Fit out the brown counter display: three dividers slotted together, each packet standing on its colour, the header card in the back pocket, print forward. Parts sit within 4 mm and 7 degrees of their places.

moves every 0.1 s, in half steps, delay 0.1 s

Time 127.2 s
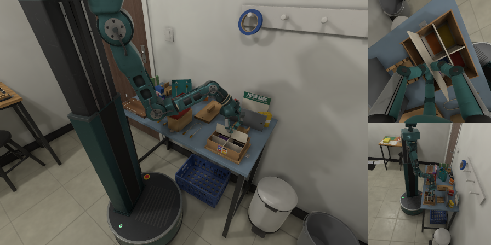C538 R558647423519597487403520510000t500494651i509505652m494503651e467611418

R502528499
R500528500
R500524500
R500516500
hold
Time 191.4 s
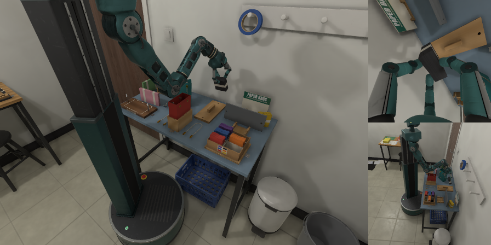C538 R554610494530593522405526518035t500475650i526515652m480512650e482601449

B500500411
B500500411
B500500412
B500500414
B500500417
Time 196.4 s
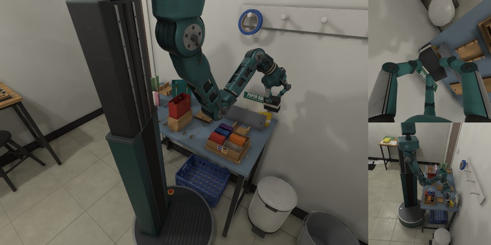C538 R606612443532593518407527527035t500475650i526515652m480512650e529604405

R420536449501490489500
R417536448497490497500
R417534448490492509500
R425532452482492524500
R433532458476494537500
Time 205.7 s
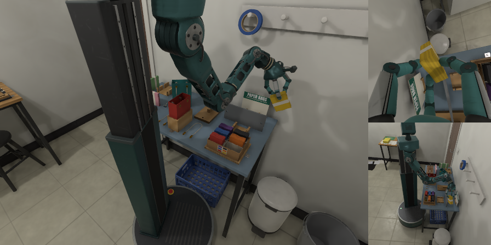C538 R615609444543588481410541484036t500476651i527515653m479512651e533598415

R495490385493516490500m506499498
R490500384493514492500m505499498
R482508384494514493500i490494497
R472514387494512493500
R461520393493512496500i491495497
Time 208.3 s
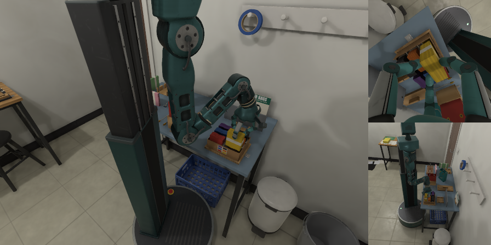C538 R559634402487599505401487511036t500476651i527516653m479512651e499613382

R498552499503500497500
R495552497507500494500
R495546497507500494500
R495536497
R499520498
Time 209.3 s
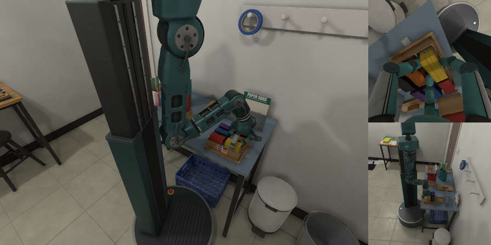C538 R558648402490599509401489510036t500476651i527516653m479512651e489613378

Rt500500499i493496498m501499500
Rt500495501i498499499m496502501
R500500500t500492501i501501499m493504501
Rt500492501m493504501
Rt500494501i501501500m494504501
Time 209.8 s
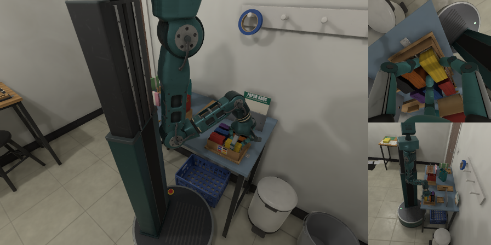C538 R559649402490599509401489510044t500470652i528516652m475515652e488613378

Rt500498501m497502501
Rm499500500
Rt500501500
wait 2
R500482500
R501462502499500496500
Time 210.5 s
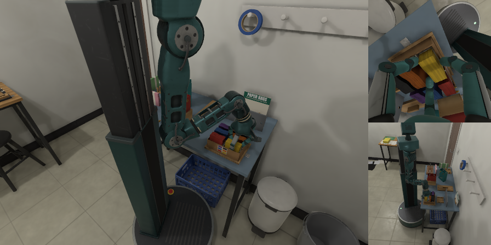C538 R558649402490599509401489510050t500466653i529516652m471517652e488613378

R505448511501500483500
R513442523503502470500t500503500i498499500m502499500
R526440544506502458500t500509500i493496500m507496500
R538442564509500453500t500512500i490494500m510494500
R547448580511500461500t500513500i489494500m510494500
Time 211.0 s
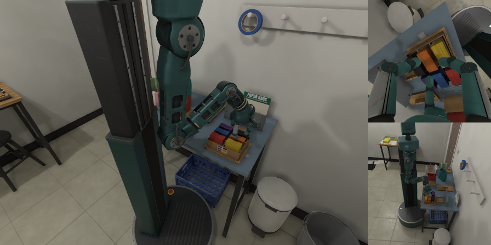C538 R563635409513598512401512511040t500472653i525514653m475514652e487613376

R554456588513500473500t500506500i494496500m509495500
R557464593511498486500t500505500i495497500m504498500
R558470595509496495500t500502499i499499499m501500499
R556474596508496500500t500505498i494497498m504498498
R554478597507498502500t500501500i498499500m502499500
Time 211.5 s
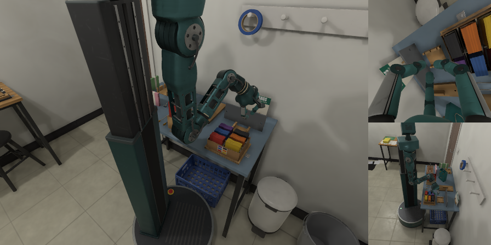C538 R577625432529593520405527512019t500483652i516509652m484509652e500613384

R553482599507498502500t500502499i497499499m502499499
R553486601506498500500t500505498i494496497m506497497
R555492600506498500500t500499501i501500501m500500501
R553496601506498500500
R553500601504498499500
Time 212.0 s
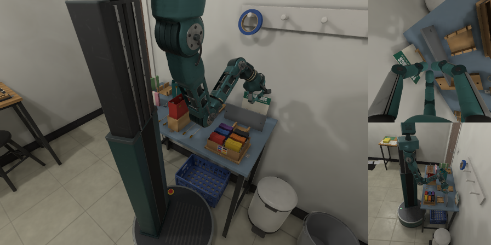C538 R591622458527593525404525511011t500486652i512507651m488507651e518608403

R551502601501498498500
R551508600498500494500
R550514598495502491500
R545520589492502488500
R537524574492502486500
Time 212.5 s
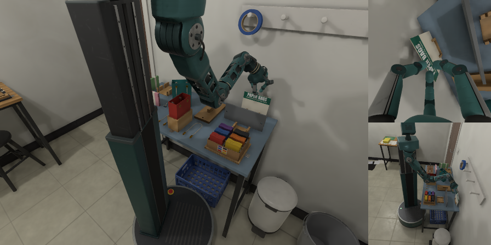C538 R604623483531592524405529511015t500484653i514508653m486508652e529597420

R522530546492502488500
R511530522
R504518505499500496500
R502506499499500498500
hold
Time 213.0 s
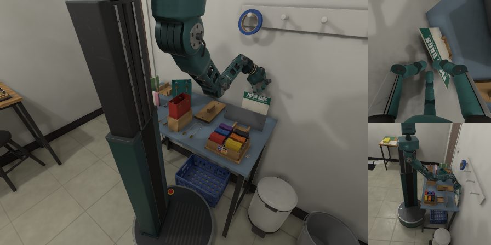C538 R609629492538591519407536510015t500484653i514508653m486508652e532590429

hold
R500504500492502507500
R501510498483506513500
R502514499479506515500
R501522498481506512500
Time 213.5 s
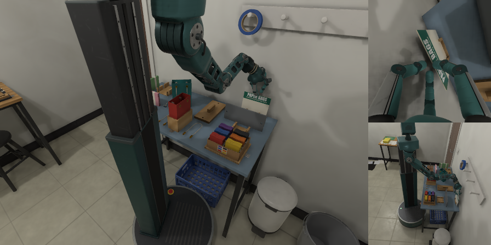C538 R609631491533594511406532510015t500484653i514508653m486508652e534586432

R500526500
R499528498497502503500
R499522498
hold
hold
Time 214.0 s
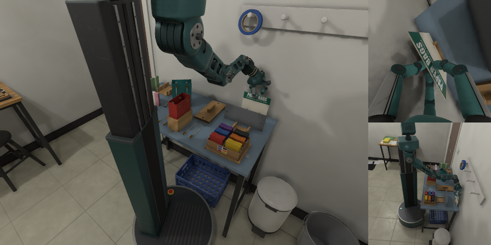C538 R609637491528596504405528510015t500484653i514508653m486508652e537579437

Rt500503500i497498500m502499500
Rt500506500i495497500m504498500
Rm504497500
Rt500506500i495497500m504497500
Rt500506500i499499500m505497500
Rt500506499i499499499m505497500
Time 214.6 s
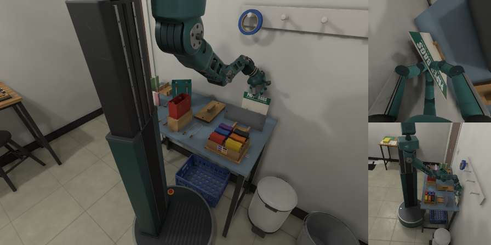C538 R609637491529596504405528510006t500489653i510506654m490506653e537579437

Rm506497500
Rt500510494i486492492m511494493
Rt500518489i475486484m520488484
Rt500524484i468482475m528484475
hold
Rm526485477
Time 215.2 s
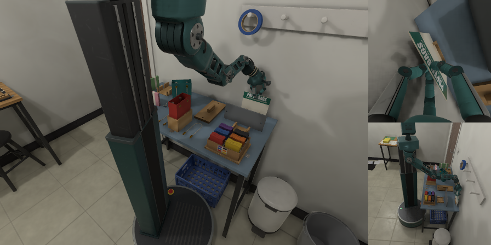C538 R609637491528596504405528510000t500494652i509505653m494503652e537580437

hold
Ri470483476
hold
R500496500
R500482500
R500466500
R499452498502500499500
R496446493506498498500
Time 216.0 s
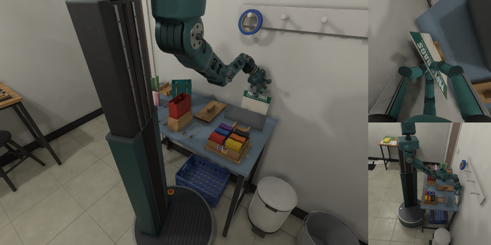C538 R609633491528596504405528510000t500494652i509505653m494503652e537580437

R485440479516498497500
R474438464522496496500
R462436449526496496500
R454430439528496496500
R450432430524498497500
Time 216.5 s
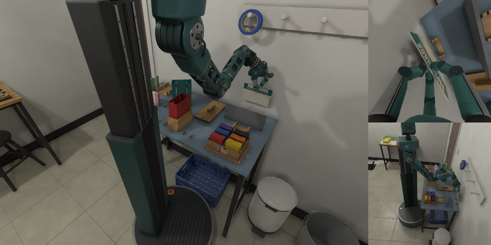C538 R604618485531593518405529512000t500494652i509505653m494503652e532592427

R446438426516498497500
R442450424
R440462418500500500500
R439480414496502501500
R439494414494502502500
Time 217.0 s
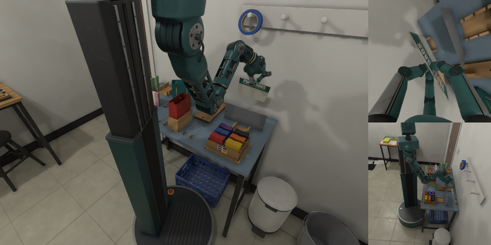C538 R590604466533590530406530514000t500494652i509505653m494503652e524602414

R437512415489502503500
R437524417483504505500
R441538422472504511500
R446546426464506513500
R454550439461506516500
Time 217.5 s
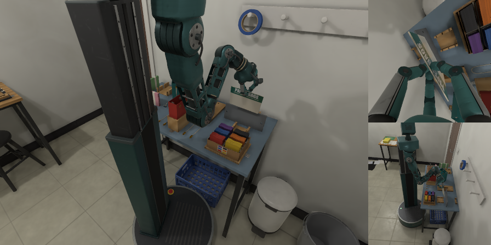C538 R574607444530594519405528513000t500494652i509505653m494503652e514609403

R465550452463506515500
R478544469472504512500
R489536484481502508500
R496520495
R500508500
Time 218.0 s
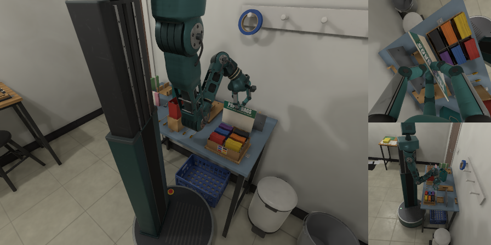C538 R566619433520598492403520510000t500494652i509505653m494503652e509611399

hold
hold
R499506504491500498500
R498512507484500496500
R498514507
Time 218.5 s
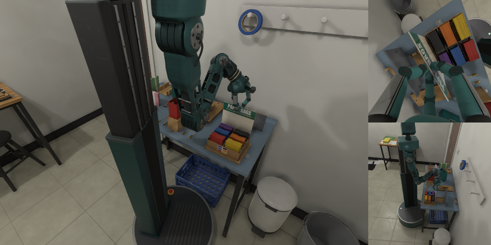C538 R566621433520597489403521509000t500494652i509505653m494503652e509611399

R499512502
R496508501
R494506502
R496504501501500502500
R501506498503500503500
